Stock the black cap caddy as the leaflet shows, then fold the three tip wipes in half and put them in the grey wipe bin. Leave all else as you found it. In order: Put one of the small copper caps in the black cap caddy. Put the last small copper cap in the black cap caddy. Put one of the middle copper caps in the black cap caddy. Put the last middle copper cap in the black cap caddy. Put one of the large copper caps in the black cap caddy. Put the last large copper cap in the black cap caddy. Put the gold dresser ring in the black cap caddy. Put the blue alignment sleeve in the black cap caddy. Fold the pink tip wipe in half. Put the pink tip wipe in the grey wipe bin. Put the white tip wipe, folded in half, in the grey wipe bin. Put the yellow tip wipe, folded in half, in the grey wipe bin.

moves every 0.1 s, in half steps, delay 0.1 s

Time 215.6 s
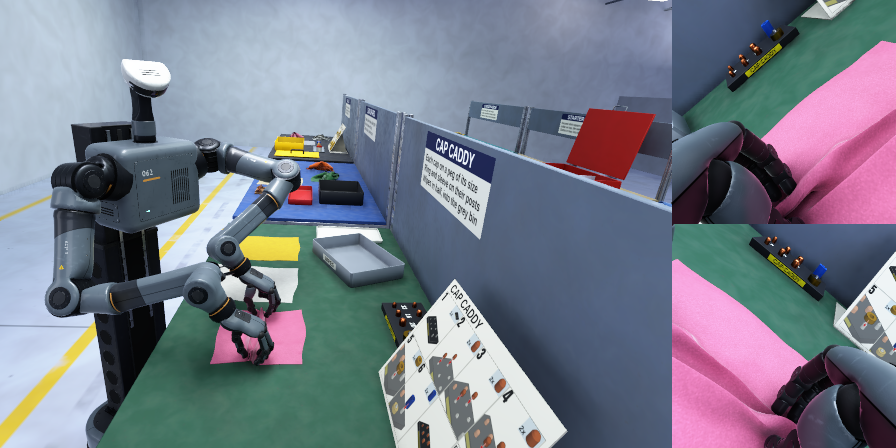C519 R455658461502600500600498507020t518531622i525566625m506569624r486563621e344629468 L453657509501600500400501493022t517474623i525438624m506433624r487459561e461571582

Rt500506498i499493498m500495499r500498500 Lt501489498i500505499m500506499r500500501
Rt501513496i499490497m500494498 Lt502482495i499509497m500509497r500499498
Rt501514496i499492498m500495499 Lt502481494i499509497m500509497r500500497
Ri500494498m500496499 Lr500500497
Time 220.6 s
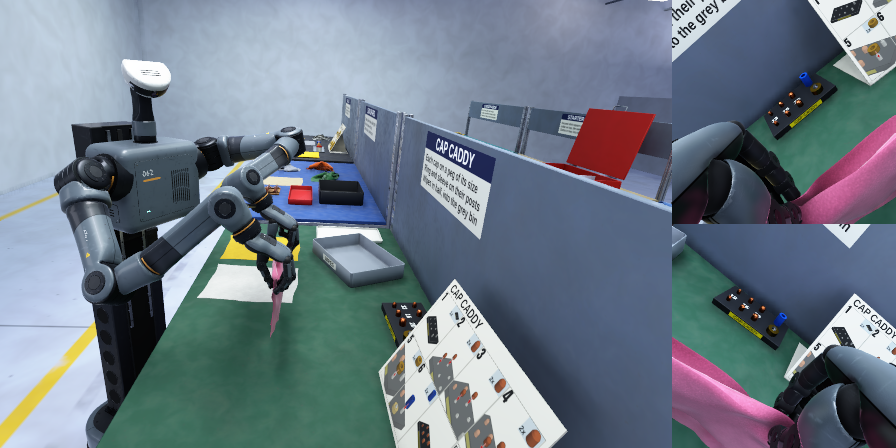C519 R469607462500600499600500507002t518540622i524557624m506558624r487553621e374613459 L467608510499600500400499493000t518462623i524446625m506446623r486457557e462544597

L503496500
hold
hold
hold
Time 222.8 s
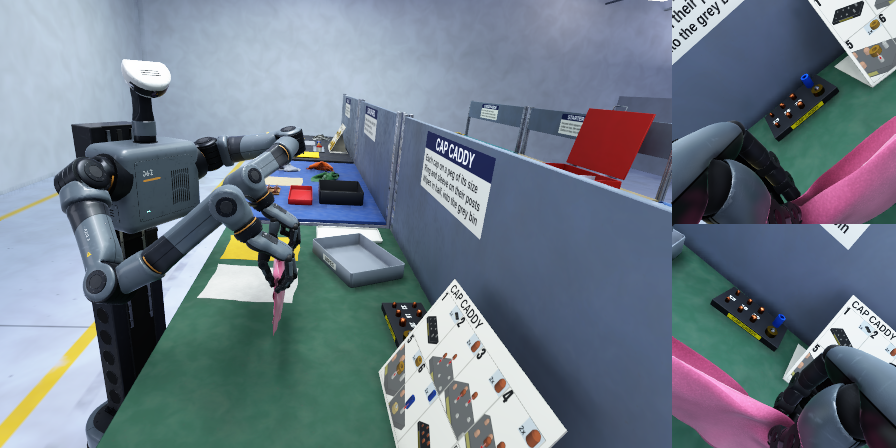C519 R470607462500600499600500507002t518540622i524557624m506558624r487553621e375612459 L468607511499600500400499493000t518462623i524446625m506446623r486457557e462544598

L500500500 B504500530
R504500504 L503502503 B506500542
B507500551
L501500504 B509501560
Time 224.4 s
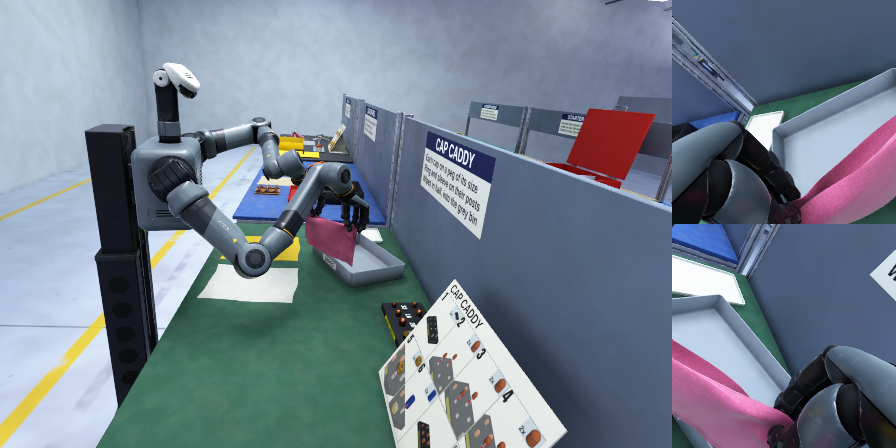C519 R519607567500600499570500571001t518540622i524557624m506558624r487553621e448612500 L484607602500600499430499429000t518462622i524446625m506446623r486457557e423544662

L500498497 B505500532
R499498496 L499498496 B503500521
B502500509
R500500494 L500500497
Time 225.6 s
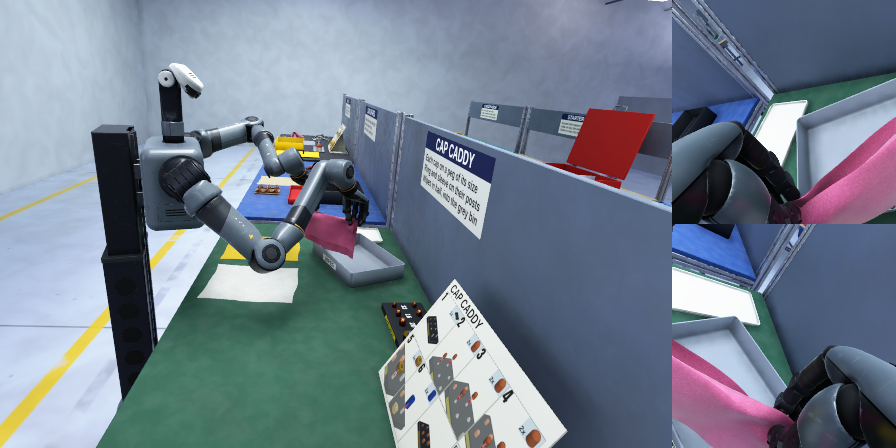C519 R519607581500600499564500577001t518540622i524557624m506558624r487553621e456612510 L482607613500600499436499423000t518462622i524446625m506446623r486457557e415544668

hold
hold
hold
hold
hold
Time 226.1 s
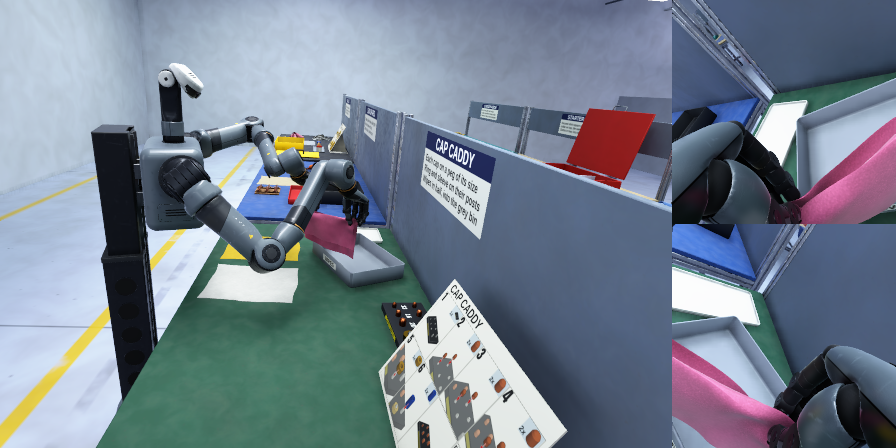C519 R519607581500600499564500577001t518540622i524557624m506558624r487553621e456612510 L482607613500600499436499423000t518462622i524446625m506446623r486457557e415544668

R500500500500502500500 L501500501500502500500
R501500499500504500500 L506500503500504500500
R501500499500508500500 L510500507500508500500
R503500497500510500500 L513500510500512500500
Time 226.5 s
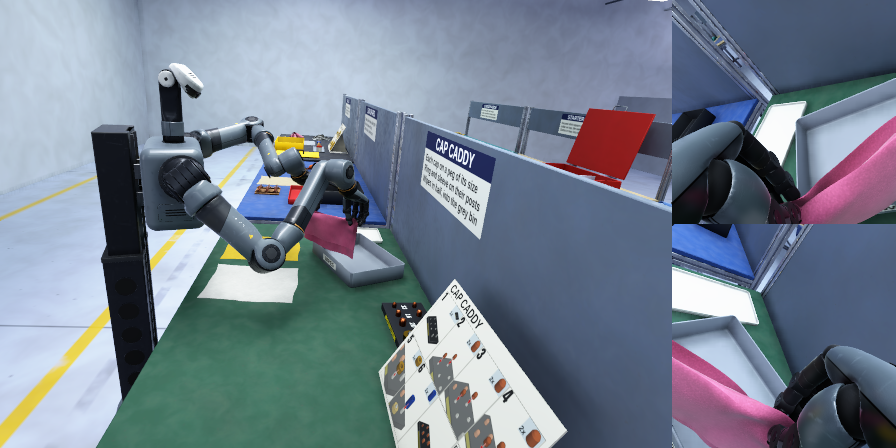C519 R519607581500600500565500576001t518540622i524557624m506558624r487553621e456612510 L483607613500600499435499424000t518462622i524446625m506446623r486457557e414544669

R503500497500514500500 L517498511501514499500
R504498496500516500500 L521498513501516499500
R504498496500516500500 L523500514500516500500
R503500497501516501500 L523500514500516500500
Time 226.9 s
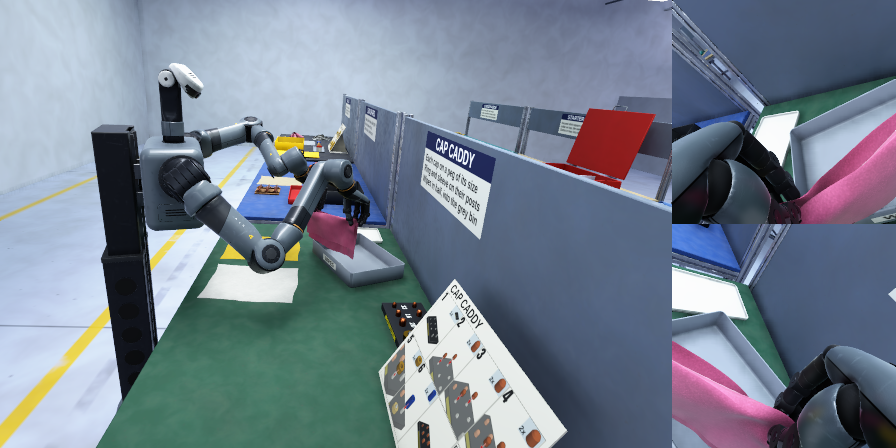C519 R520607580500600499572500569001t518540622i524557624m506558624r487553621e456613510 L487607616500600500427500431000t518462622i524446625m506446623r486457557e413544670

R503502497500516500500 L524500513500516500500
R503502497500516500500 L527502513499516499500
R503504497500516500500 L528504514499516499500
R501506496500516500500 L530504515501516499500
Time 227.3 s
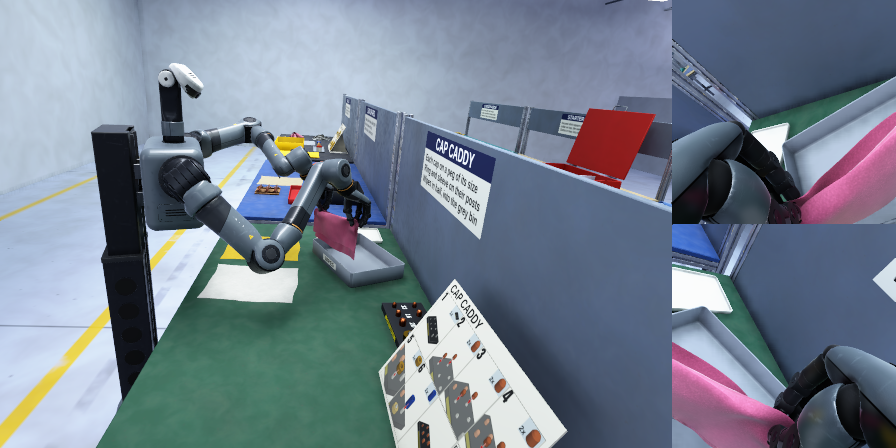C519 R521607579500600500580500560001t518540622i524557624m506558624r487553621e455613511 L492607619500600500419500441000t518462622i524446625m506446623r486457557e411545672

R500508497500516500500 L528506514501516499500
R500510497500516500500 L523510511500516500500e496502504
R500516497500514500500 L513516507499514499500e494504506
R499522499500508500500 L504522501499508499500e497506503
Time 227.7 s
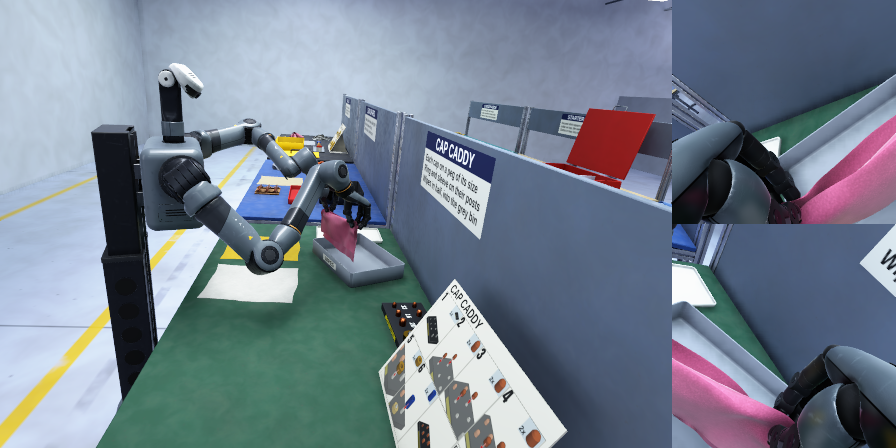C519 R521609579500600500587500549001t518540622i524557624m506558624r487553621e454614511 L499609622500600500413500451000t518462622i524446625m506446623r486457557e411546672

R499530499500504500500 L500530500500504500500e501512501
R500536497 L500534500
R500536500 L500538500
R499536501 L499538499
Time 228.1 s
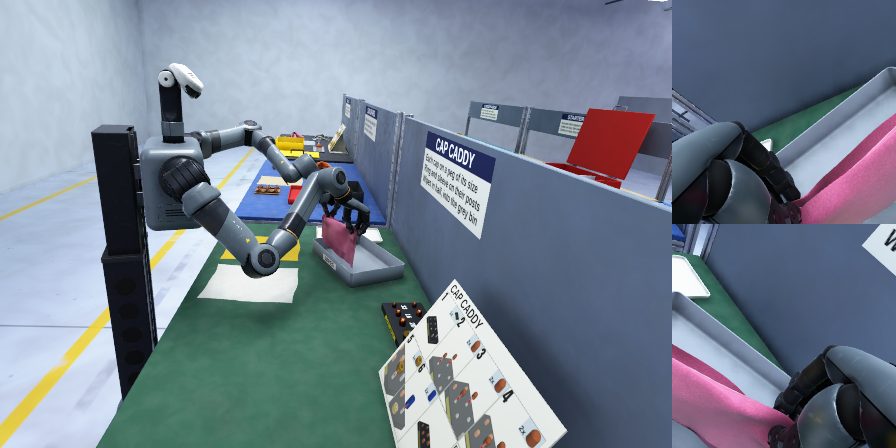C519 R521615578500600500589500545001t518540622i524557624m506558624r487553621e451617510 L499615622500600500411500455000t518462622i524446625m506446623r486457557e411549673

R499532501 L496534499
R497528500 L497528500
R499520499 L497520500
R499512499 L499512499
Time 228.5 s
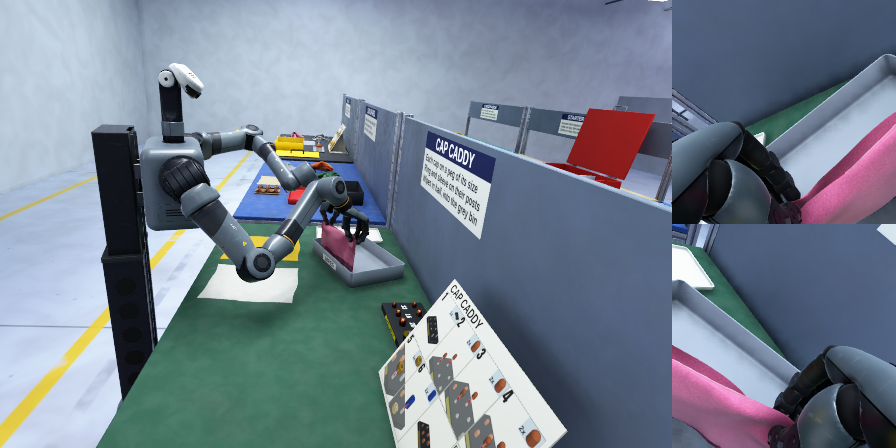C519 R521623578500600500589500545001t518540622i524557624m506558624r487553621e448620509 L499623622500600500411500455000t518462622i524446625m506446623r486457557e412553673

hold
R500500500
hold
hold
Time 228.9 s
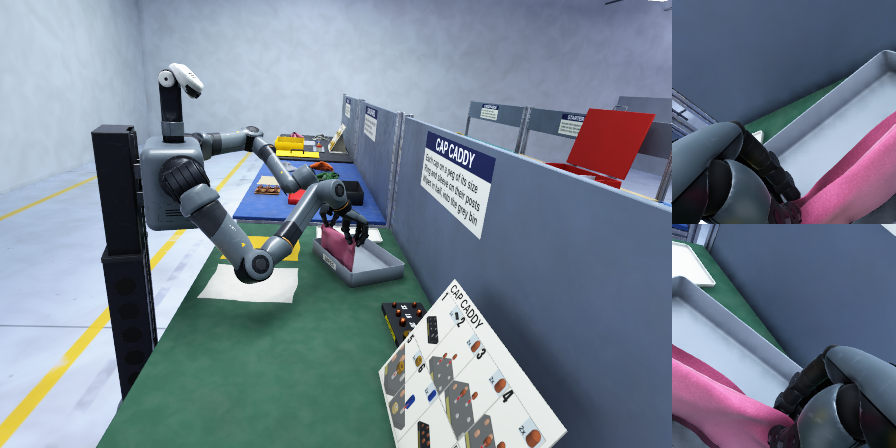C519 R521624578500600500589500545001t518540622i524557624m506558624r487553621e447620508 L499624622500600500411500455000t518462622i524446625m506446623r486457557e412554673

hold
hold
hold
hold
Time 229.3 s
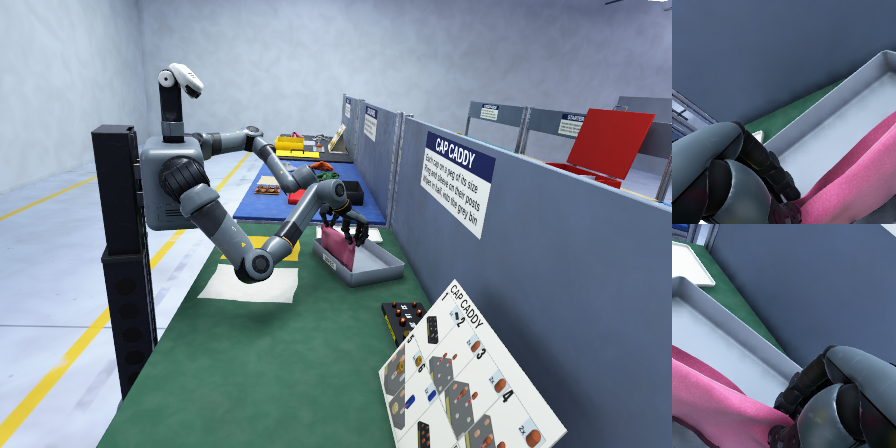C519 R521624578500600500589500545001t518540622i524557624m506558624r487553621e447620508 L499624622500600500411500455000t518462622i524446625m506446623r486457557e412554673

hold
hold
R500502500 L500502500
R500506500 L501504501
R500510500 L500510503
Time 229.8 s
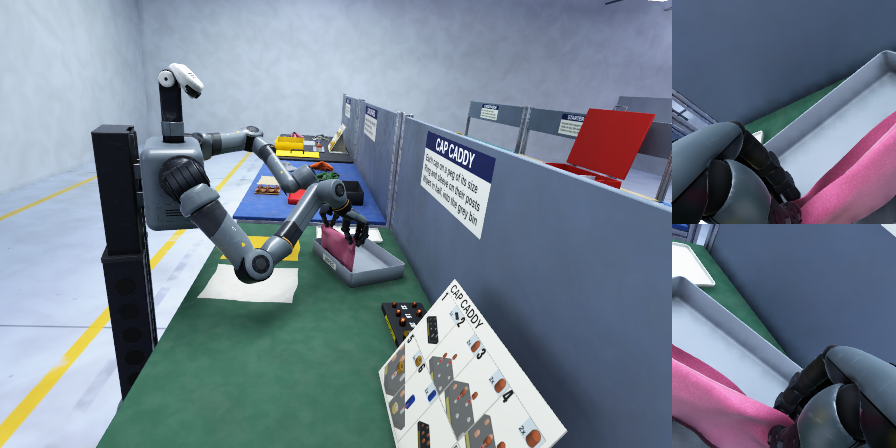C519 R521624578500600500589500545001t518540622i524557624m506558624r487553621e447620508 L499624622500600500411500455000t518462622i524446625m506446623r486457557e412554673

R501514501499500499500 L500514503
R503518503 L501518501
R503520503 L501520501
R501520501 L501522501e506508494
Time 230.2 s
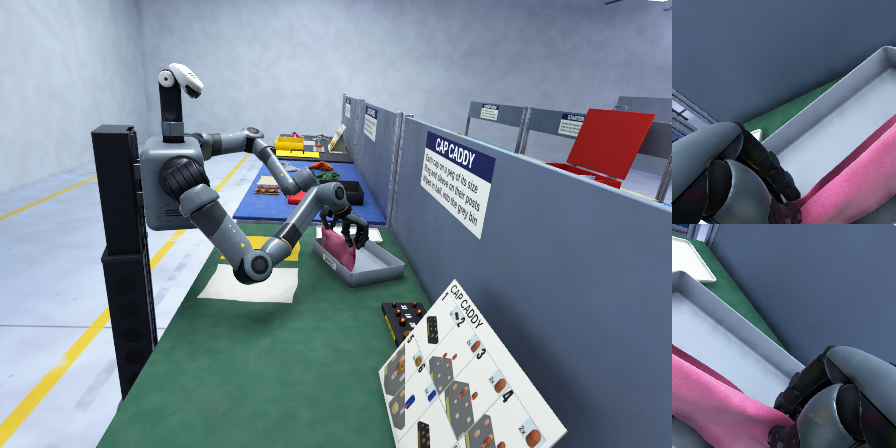C519 R521627579500600500589500545001t518540622i524557624m506558624r487553621e447621508 L499627622500600500411500455000t518462622i524446625m506446623r486457557e412556673

R501520501 L501520501e506506494
R503520500 L504518501e503508500
R504520501 L506520503e506510494
R506518503 L506520503
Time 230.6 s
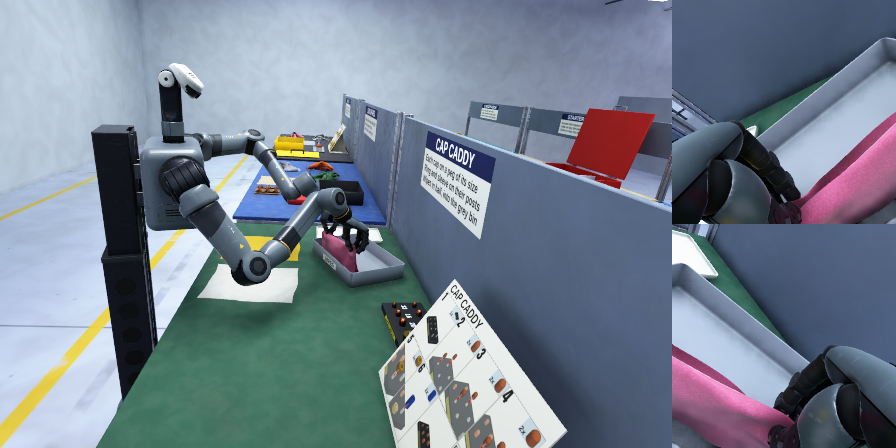C519 R522632579500600500589500545001t518540622i524557624m506558624r487553621e445621507 L500632623500600500411500455000t518462622i524446625m506446623r486457557e413557672

R509516506 L507518504
R513516507 L511516506
R513516507 L513516507
R511512506 L513512507
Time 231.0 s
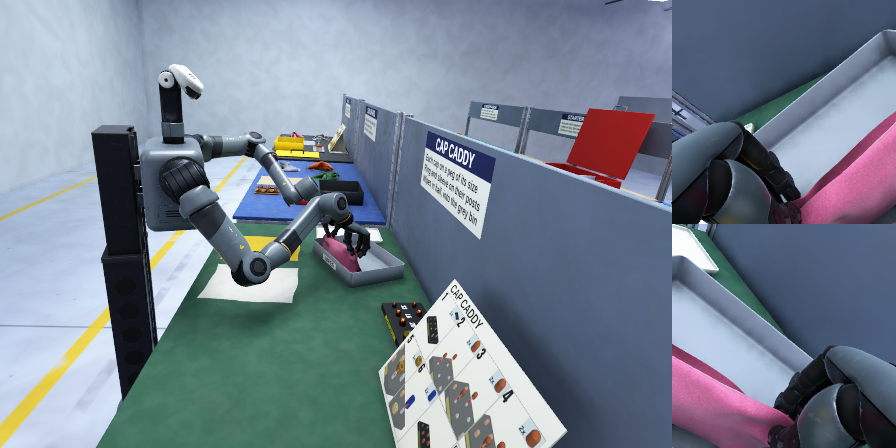C519 R524636580500600500589500545001t518540622i524557624m506558624r487553621e445622508 L502636623500600500411500455000t518462622i524446625m506446623r486457557e414560671

R510508504 L511508506
R508506503 L507504504
R506502503 L503502503
L501502501
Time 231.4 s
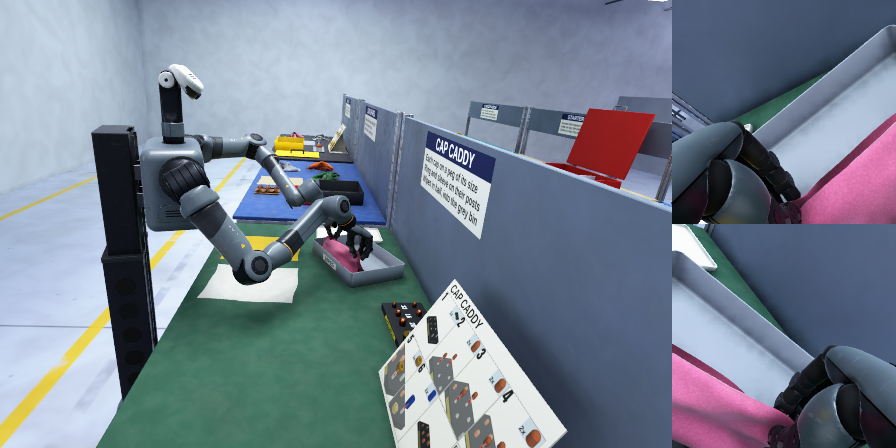C519 R526638581500600500589500545001t518540622i524557624m506558624r487553621e446622509 L504638625500600500411500455000t518462622i524446625m506446623r486457557e415561670

hold
hold
hold
R501500501 L501498501
R504500501 L506498503
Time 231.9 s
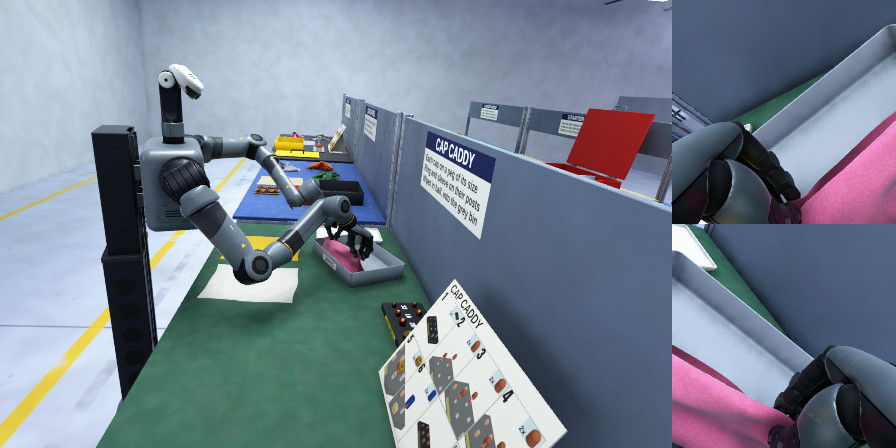C519 R527638581500600500589500545001t518540622i524557624m506558624r487553621e446622510 L504638625500600500411500455000t518462622i524446625m506446623r486457557e415561670

R507500504500502500500 L511500506
R511500506500504500500 L516500507500502500500
R513500507 L518500510500504500500
R514500508500502500500 L520498511
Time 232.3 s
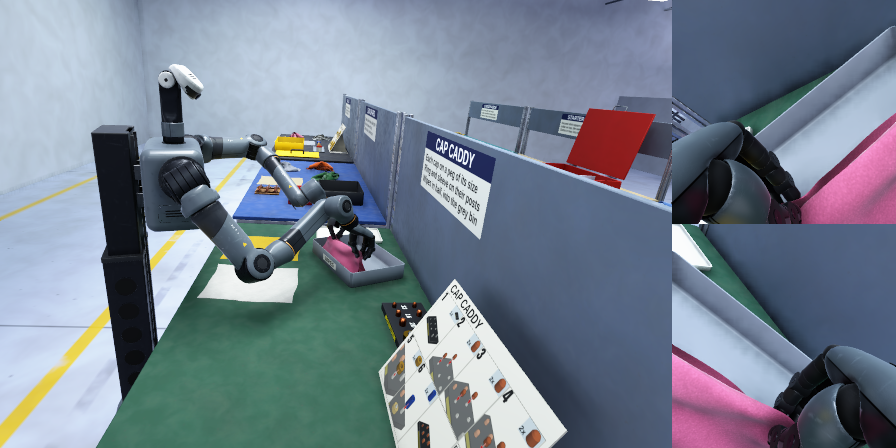C519 R529638582500600500590500544001t518540622i524557624m506558624r487553621e447621511 L507638626500600500410500456000t518462622i524446625m506446623r486457557e416562670

R516498510500504500500 L521500510499504499500
R517498508500504500500 L521500510
R517498508501504499500 L521500510500504500500e508494491
R516500507501504499500 L521498510
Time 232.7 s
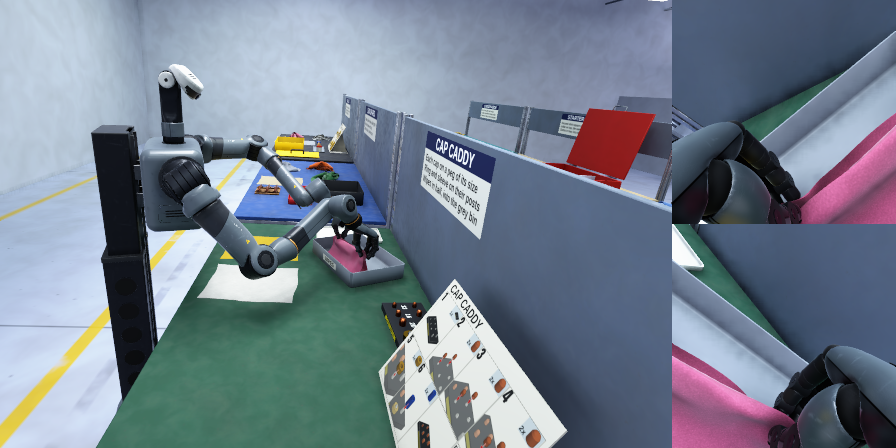C519 R532638584500600500591500542001t518540622i524557624m506558624r487553621e450619514 L512638629500600499409500458000t518462622i524446625m506446623r486457557e417562669

R514500506500504500500 L520498511501502499500
R511500506 L517500508501502499500
R509498506500502500500 L511498506
R506500503 L507498504500502500500
